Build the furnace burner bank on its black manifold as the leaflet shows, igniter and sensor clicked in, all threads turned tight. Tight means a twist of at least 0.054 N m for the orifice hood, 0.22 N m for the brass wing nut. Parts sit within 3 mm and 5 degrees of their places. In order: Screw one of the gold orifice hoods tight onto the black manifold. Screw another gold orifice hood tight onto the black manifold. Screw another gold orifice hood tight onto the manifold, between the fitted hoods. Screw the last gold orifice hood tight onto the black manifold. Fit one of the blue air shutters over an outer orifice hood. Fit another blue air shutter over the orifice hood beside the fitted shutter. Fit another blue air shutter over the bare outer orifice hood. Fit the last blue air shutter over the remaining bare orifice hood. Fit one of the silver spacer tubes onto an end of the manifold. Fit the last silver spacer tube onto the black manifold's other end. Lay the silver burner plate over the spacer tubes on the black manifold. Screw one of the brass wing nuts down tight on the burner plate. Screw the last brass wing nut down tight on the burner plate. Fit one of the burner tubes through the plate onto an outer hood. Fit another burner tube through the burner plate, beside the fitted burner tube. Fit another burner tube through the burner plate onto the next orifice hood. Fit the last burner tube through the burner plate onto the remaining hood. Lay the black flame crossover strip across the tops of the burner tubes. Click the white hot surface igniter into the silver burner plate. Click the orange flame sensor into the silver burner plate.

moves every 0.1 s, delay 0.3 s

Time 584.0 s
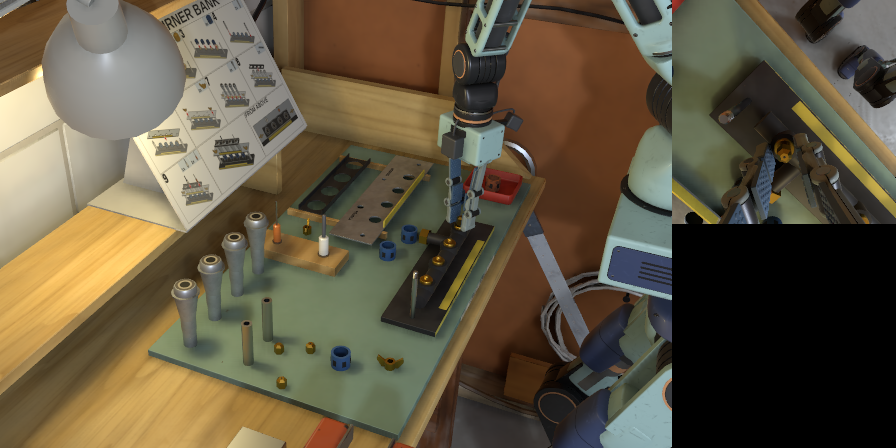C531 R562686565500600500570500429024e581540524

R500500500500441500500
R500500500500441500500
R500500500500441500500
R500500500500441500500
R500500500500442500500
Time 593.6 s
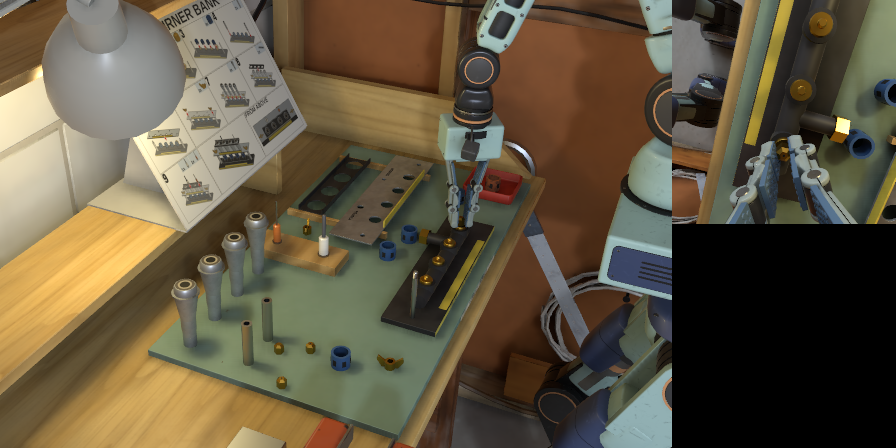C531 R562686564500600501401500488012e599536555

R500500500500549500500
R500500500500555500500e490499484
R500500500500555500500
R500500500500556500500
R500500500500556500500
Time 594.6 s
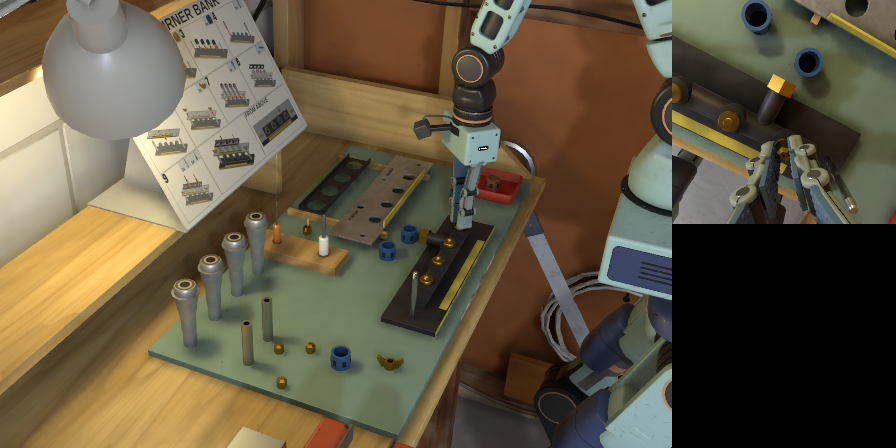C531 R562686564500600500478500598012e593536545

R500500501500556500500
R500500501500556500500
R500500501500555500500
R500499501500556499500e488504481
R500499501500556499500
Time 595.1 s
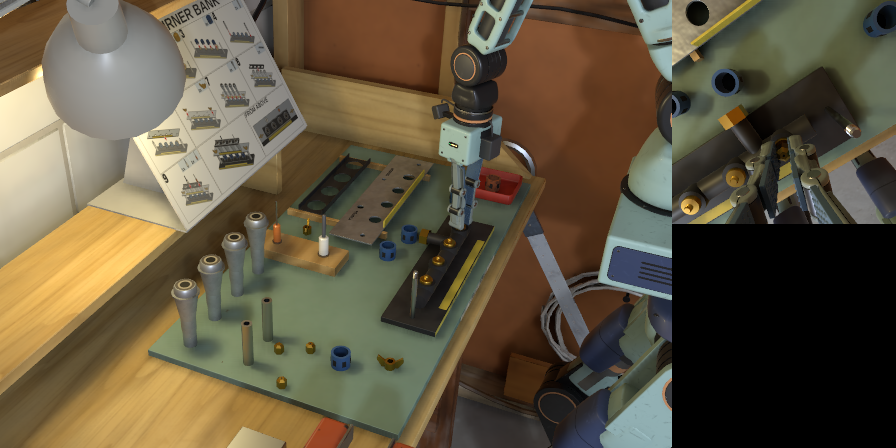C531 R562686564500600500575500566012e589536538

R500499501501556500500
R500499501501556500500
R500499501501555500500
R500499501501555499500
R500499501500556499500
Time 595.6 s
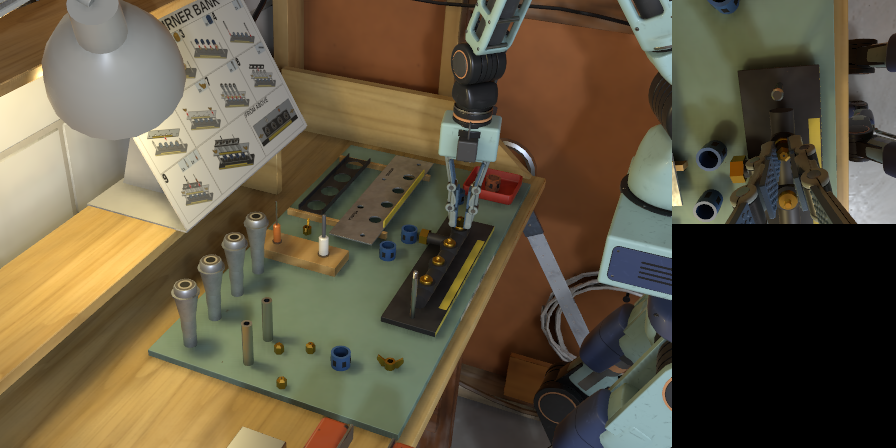C531 R562686564500600499595500467012e584538529

R500499501500556500500
R500499500501556500500
R500499500501555499500
R500499500500555500500e487513477
R500499500500556500500
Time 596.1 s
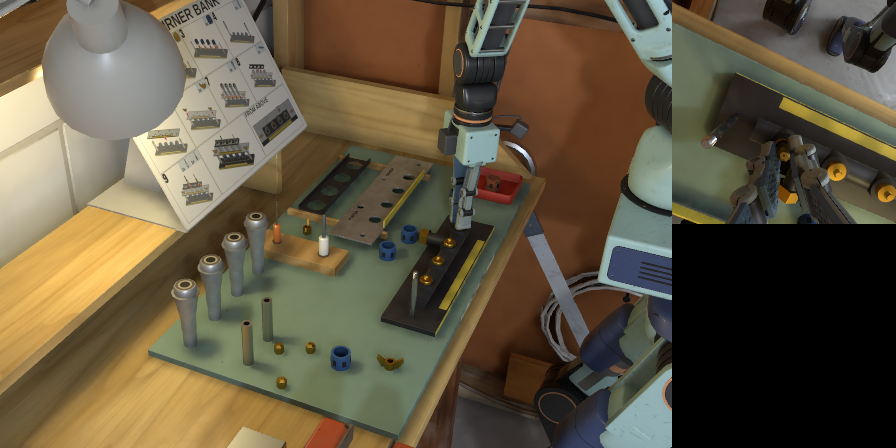C531 R562686565499600500518500402012e578542520

R500499500500556499500
R500499500500548499500
R500499500501527500500
hold
hold
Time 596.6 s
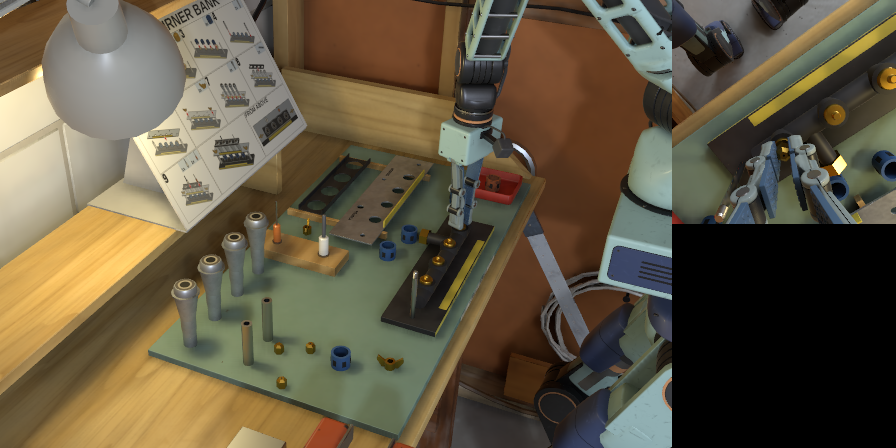C531 R562686565499600500424500435012e572549508

R500499499499500500510
hold
hold
hold
hold
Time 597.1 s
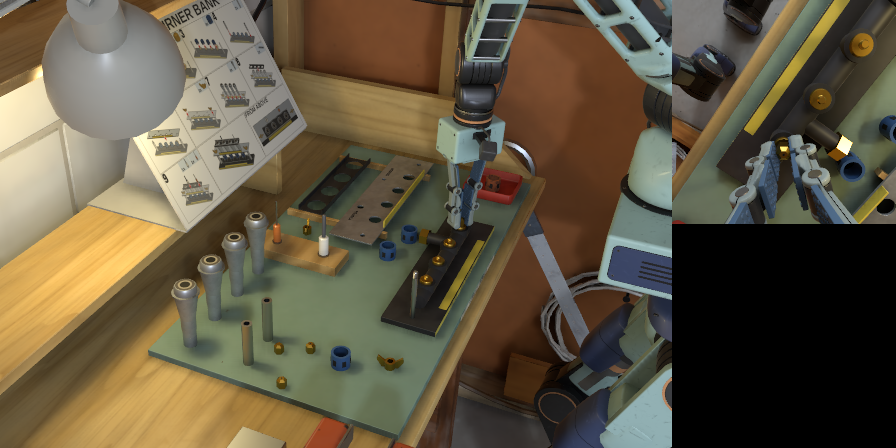C531 R562686565499600501411500454014e571550506

hold
R500488499500499500500
R498475496500495500500
R492464487500486500500
R485460478500475499500
R479464468501463499500
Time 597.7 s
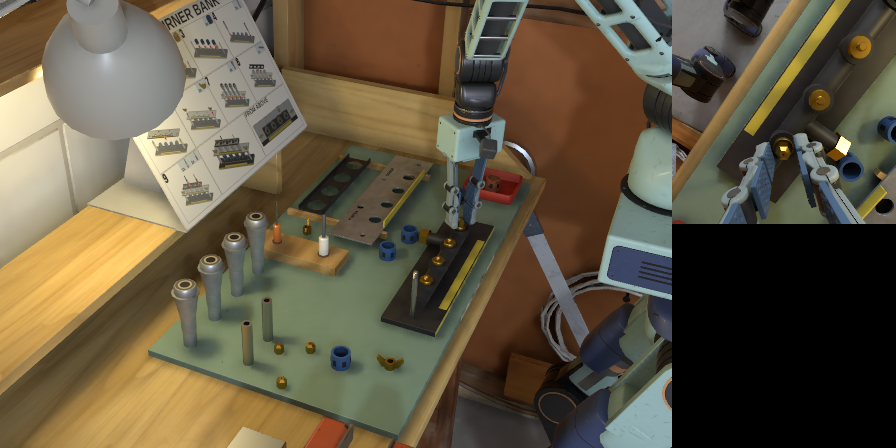C531 R562683565499600500411499454024e573549505

R475471461500455500500
R472476457500450500500
R471479456500449499500
R470481454499448499500
R471481455499449500500
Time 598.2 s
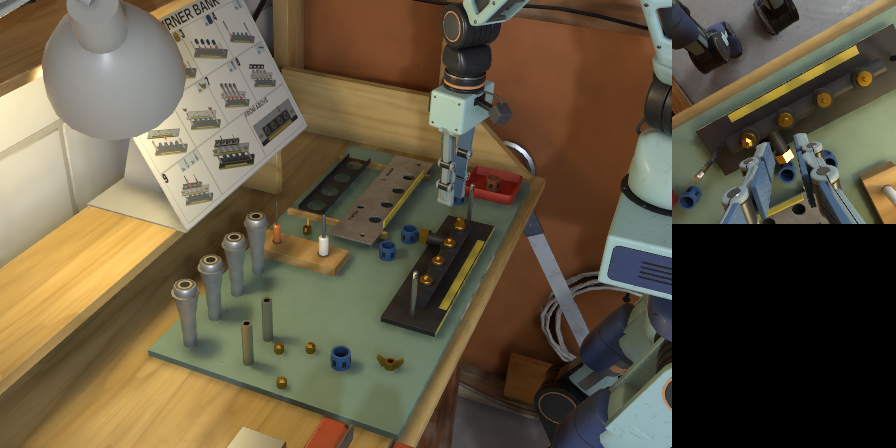C531 R553665551499600501447500415024e593537496

R471480455499449500500
R471480455499449500500
R471481455499448500500
R471481455499449500500e498502497
R472481456499450500500e494504495
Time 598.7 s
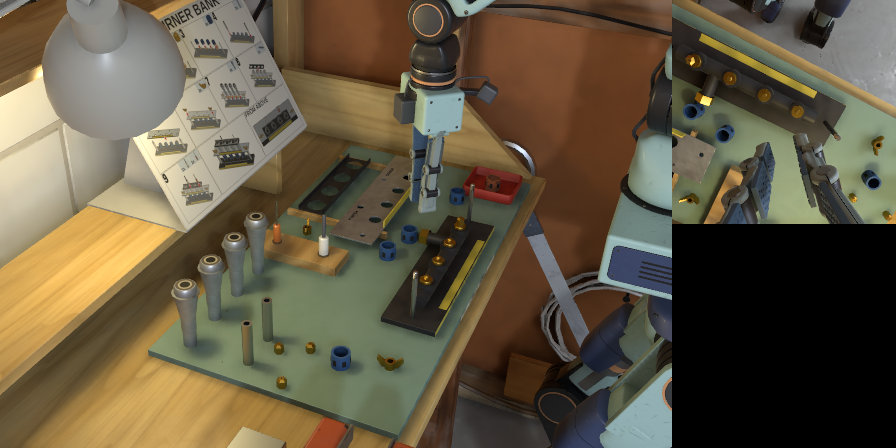C531 R538654526500600501540501408024e604533496

R471482456499449500500e491505495
R471484457499450501500
R474489460499454500500
R481498469499466500500
R488506482499479501500
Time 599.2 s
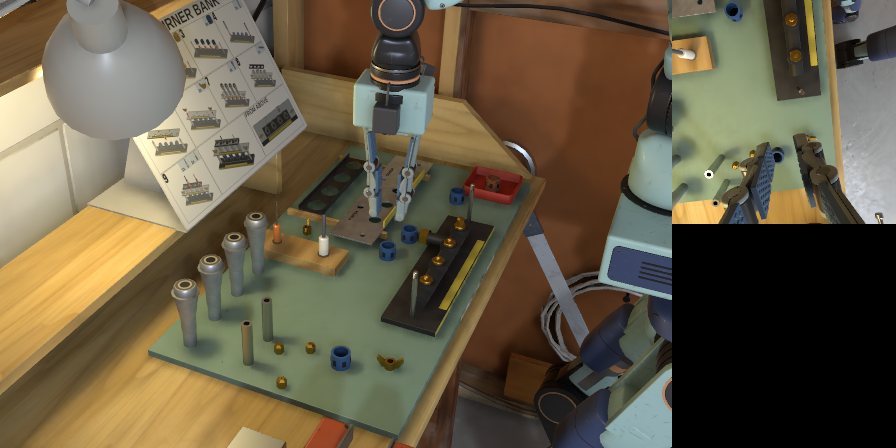C531 R522642499500600501600500491024e600535494

R495506492499490501500
hold
hold
hold
R498493502500493500500
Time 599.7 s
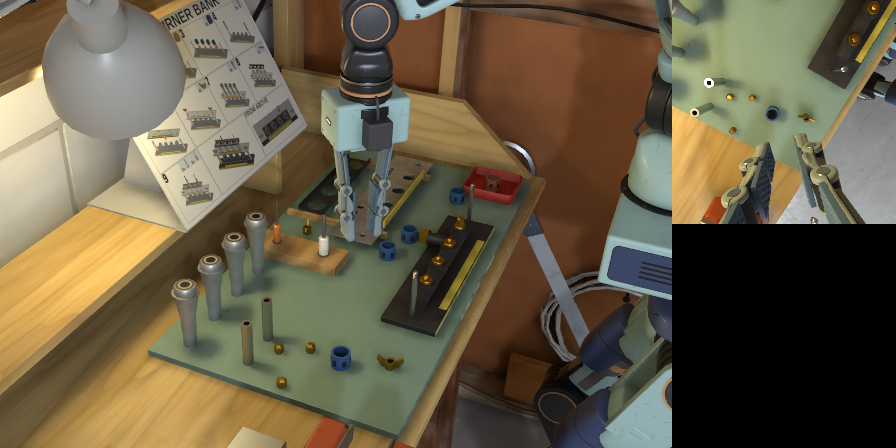C531 R515642487500600500593500536024e596538492

R495489502500483500500
R491503503500468500500
R489522504500456500500
R487534505500450500500
R486539505500447500500e475514503
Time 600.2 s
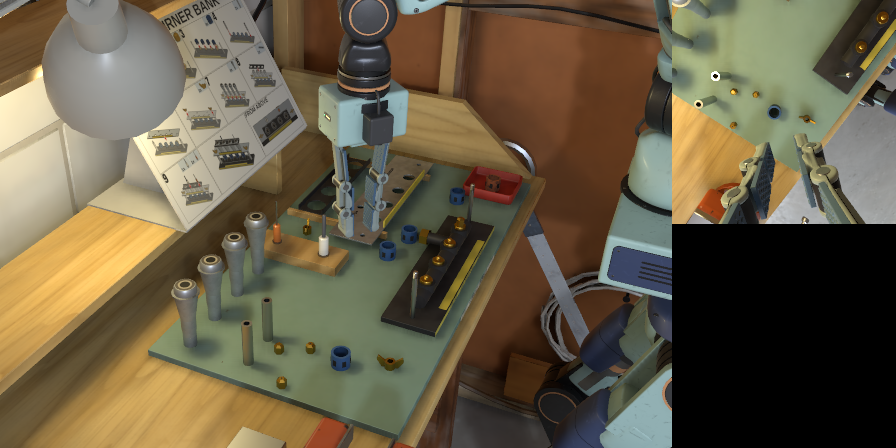C531 R514640487500600500588500547024e596537493

R486541505500447500500e474516504
R486542504500447501500e473517508
R486540505499448501500e474517511
R487541505499447500500
R487541505500449500500
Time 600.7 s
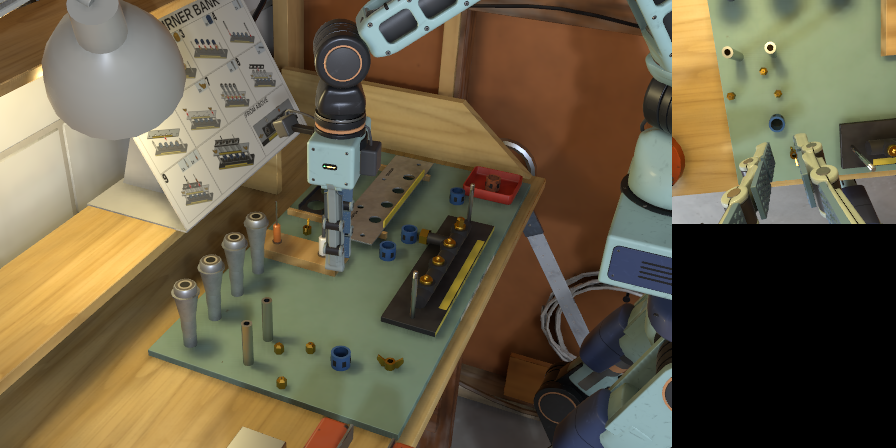C531 R507657489500600501515499599024e583544495

R488541504500453501500
R491533503499466501500
R495524502499480501500
R498512500500491501500
hold
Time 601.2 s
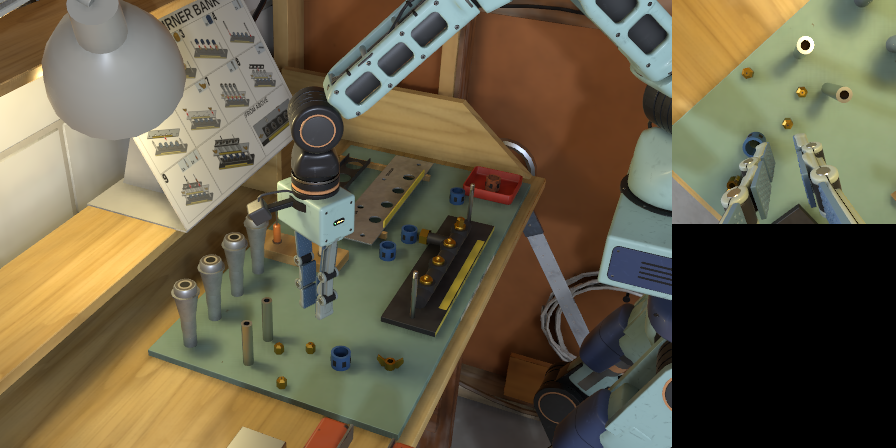C531 R499680492501600500428500570024e568555501

hold
hold
R500508501500501500500
R500517501500502500500
R500521500
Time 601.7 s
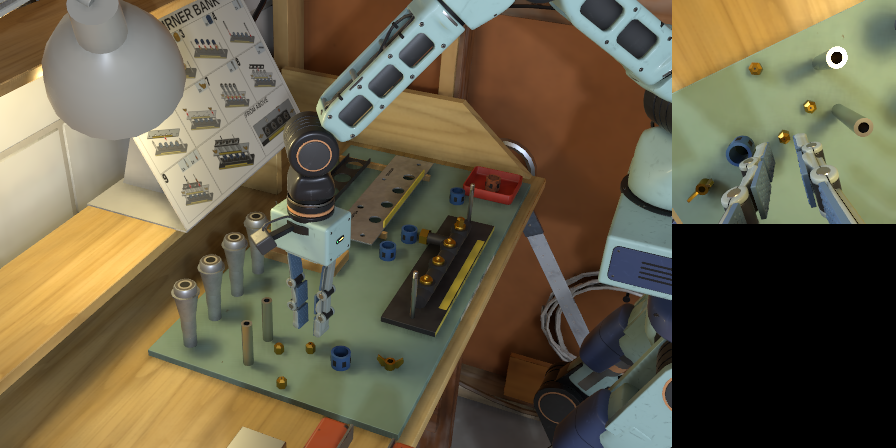C531 R498687492500600500416500555024e564559503

R500519500
R500516500
R500511500
R500506500
hold
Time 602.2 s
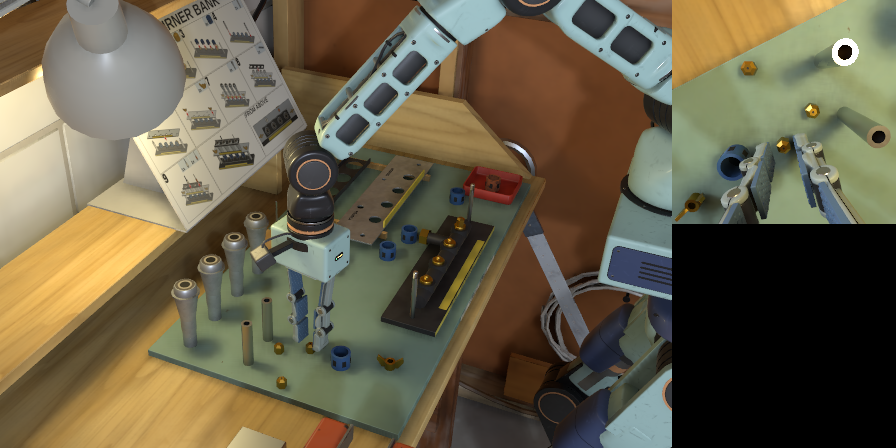C531 R498694492500600500417500556024e561563502

hold
R500500500500500500490
R500500500500500500476
hold
hold
hold
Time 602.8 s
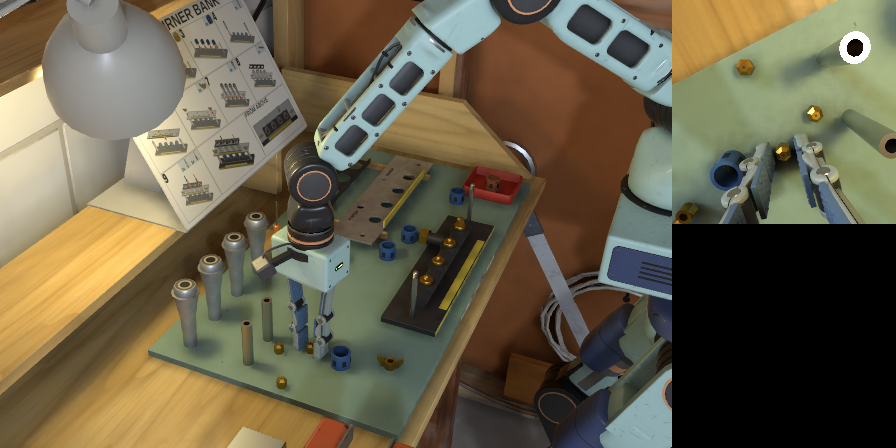C531 R498698492500600500417500556024e560565502

hold
R501498500
R503488502500497500500
R508477505500490500500
R520469513500477500500
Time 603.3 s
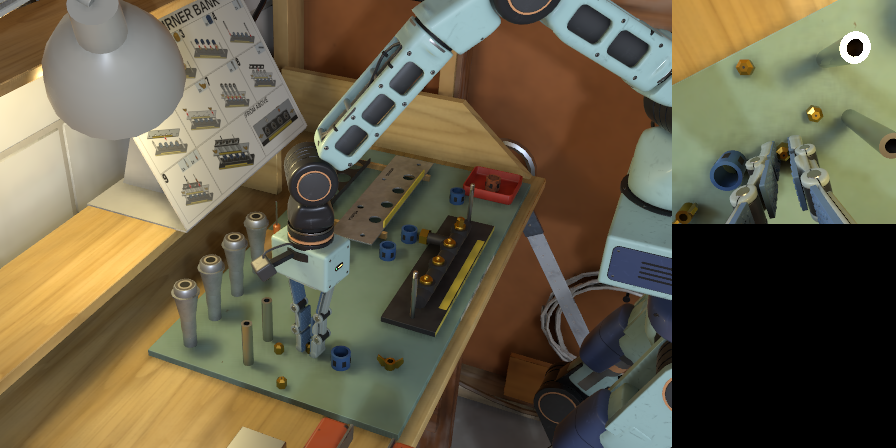C531 R498698492500600500417500556012e560565502

R532468521500464500500e525464523
R540472526500454499500e528464528
R543477528500450499500e529468532
R544479529500448499500e532471533
R545480530500447499500
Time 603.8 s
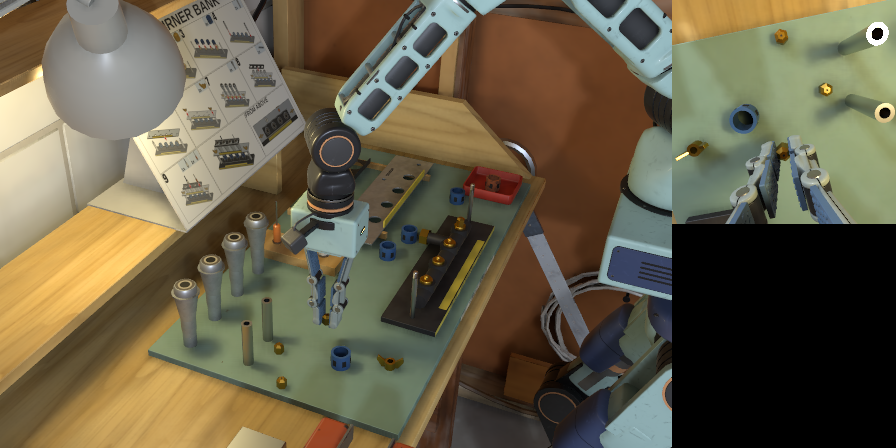C531 R506686498499600500404499526012e568553509

R546482530501446499500
R544487529501448499500
R539502525501454499500
R530517520500464499500
R518524511500479498500
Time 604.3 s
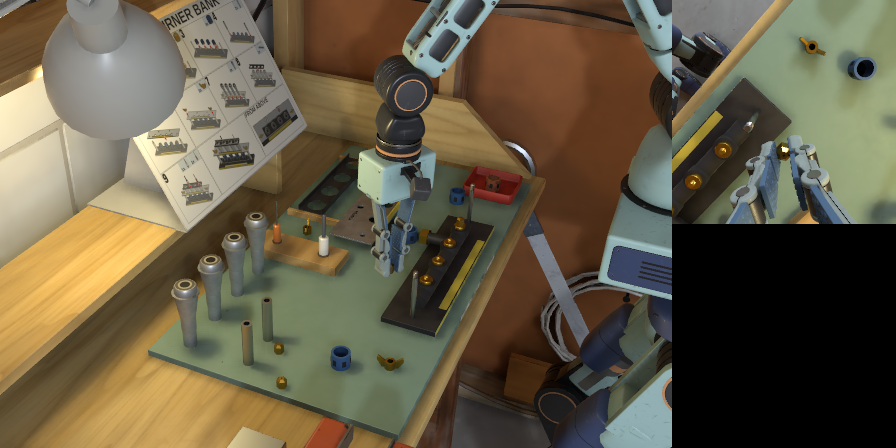C531 R530674514499600500424499435012e586537526

R508522505500491499500
R502513501
hold
hold
hold
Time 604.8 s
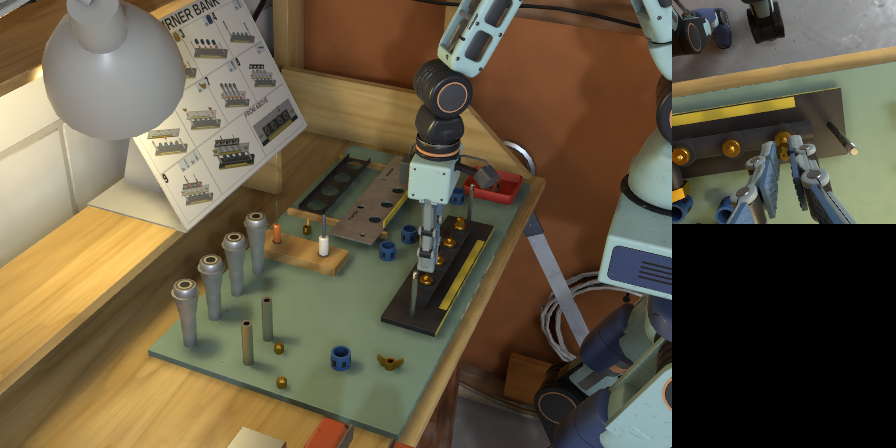C531 R543681523500600500470500405012e588536534

hold
hold
R499504500
R499508500
R500509500
R500507500
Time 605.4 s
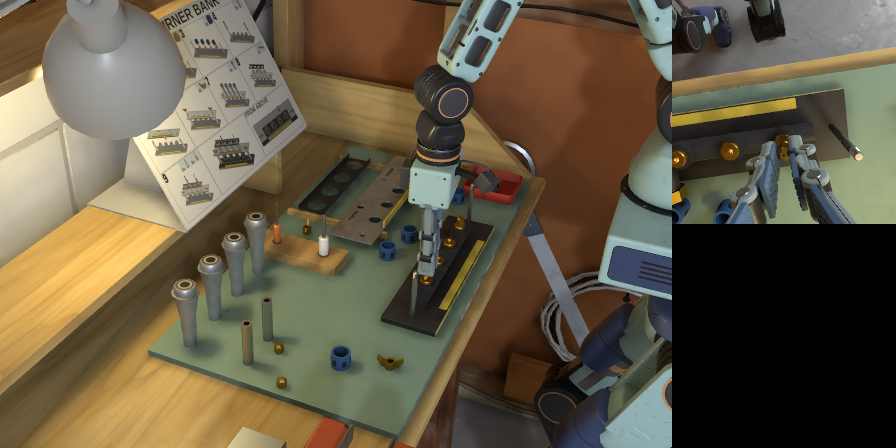C531 R544682523500600500470500405012e587536534

R500504500
R500504500
hold
hold
R500504500500523500500
R500504501500547500500e497500482
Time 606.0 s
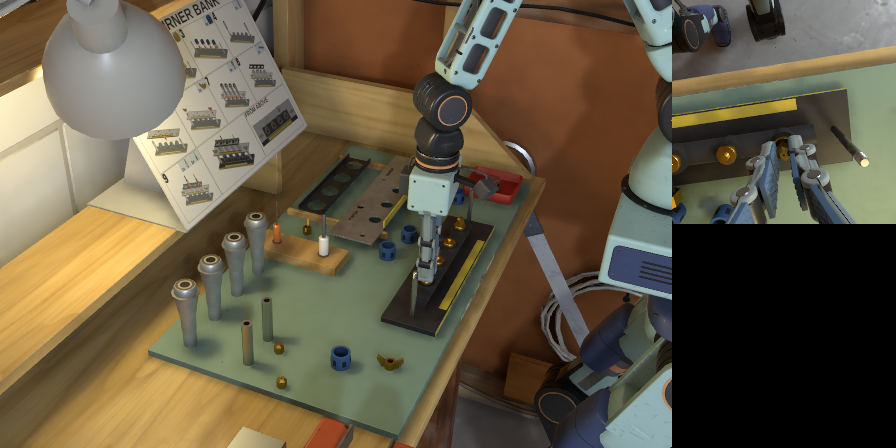C531 R543685523500600500470500405012e585538534

R500504500500556500500
R500504500500557500500
R500504500500557499500
R500504500500558499500
R500504500500557500500
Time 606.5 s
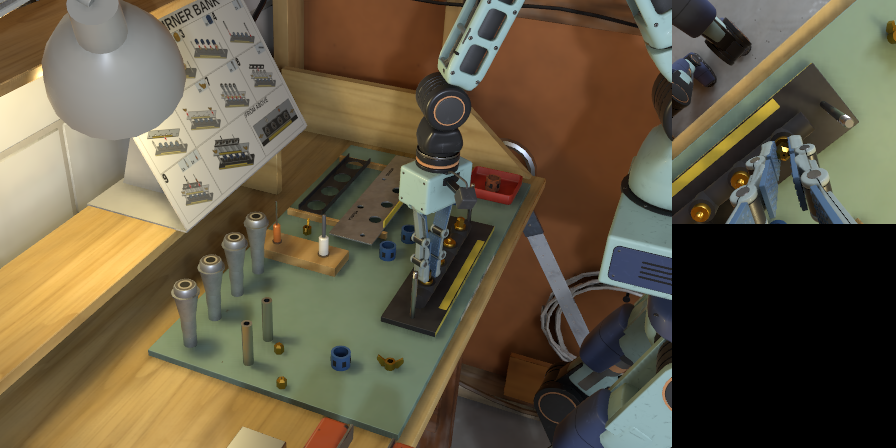C531 R543685523500600500418499443012e585537529

R500504500501557500500
R500504500500558500500e497503478
R500504500500558500500e497503479
R500503500500558499500e497504480
R500503500500557499500
